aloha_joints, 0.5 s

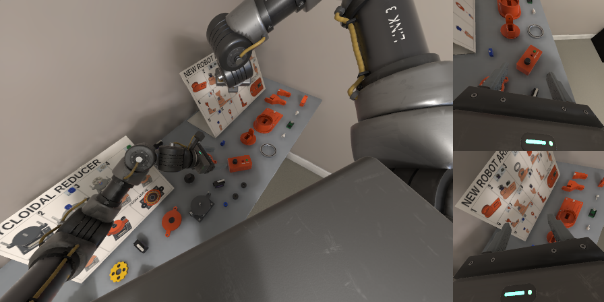R joints 123 22 -133 116 -71 -30 26, 617 -299 349, 68 -32 -66, -44 -90 0, 76. L joints 42 5 -56 95 -60 -31 -125, 450 -156 158, 10 -76 -64, -99 -13 -1, 79. Torso joints 780. Base. Camera 115 -31 715, 51 -25 -82, -44 -90 0
[0.741, 0.080, -0.978, 1.658, -1.052, -0.543, -2.186, 0.72, 2.140, 0.387, -2.330, 2.030, -1.238, -0.522, 0.460, 0.69, 0.780, 0.000, 0.000, 0.000]

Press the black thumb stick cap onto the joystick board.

[0.762, 0.124, -0.956, 1.730, -1.121, -0.517, -2.106, 0.72, 2.140, 0.387, -2.330, 2.030, -1.238, -0.522, 0.461, 0.69, 0.780, 0.000, 0.000, 0.000]
